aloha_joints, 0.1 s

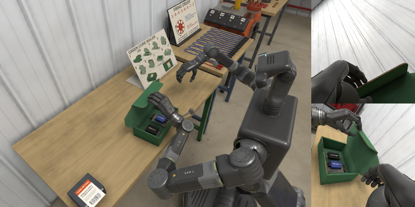R joints 46 56 -16 113 86 -78 -12, 468 -246 1003, 14 16 -98, 63 75 21, 62, tips 15 8 124, 21 85 125, 4 85 126, -12 86 122, -27 88 110. L joints 62 29 -84 118 -54 -77 95, 533 18 1038, 96 -17 -21, -22 -1 -98, 28, tips 15 -24 124, 21 -69 125, 4 -66 123, -13 -69 122, -27 -71 110. Torso joints 248. Base. Camera 118 691 1796, 36 -61 -71, -86 -51 0
[1.082, 0.510, -1.461, 2.051, -0.945, -1.347, 1.652, 0.30, 0.015, -0.024, 0.124, 0.021, -0.069, 0.125, 0.004, -0.066, 0.123, -0.013, -0.069, 0.122, -0.027, -0.071, 0.110, 0.806, 0.971, -0.278, 1.968, 1.507, -1.368, -0.211, 0.64, 0.015, 0.008, 0.124, 0.021, 0.085, 0.125, 0.004, 0.085, 0.126, -0.012, 0.086, 0.122, -0.027, 0.088, 0.110, 0.248, 0.000, 0.000, 0.000]

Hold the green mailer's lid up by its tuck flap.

[1.144, 0.561, -1.342, 2.258, -0.554, -1.431, 1.458, 0.31, 0.015, -0.025, 0.124, 0.021, -0.069, 0.125, 0.004, -0.068, 0.124, -0.013, -0.070, 0.122, -0.027, -0.071, 0.110, 0.821, 0.935, -0.281, 1.905, 1.509, -1.356, -0.115, 0.43, 0.015, 0.020, 0.124, 0.021, 0.073, 0.125, 0.004, 0.074, 0.126, -0.012, 0.075, 0.122, -0.027, 0.078, 0.109, 0.249, 0.000, 0.000, 0.000]
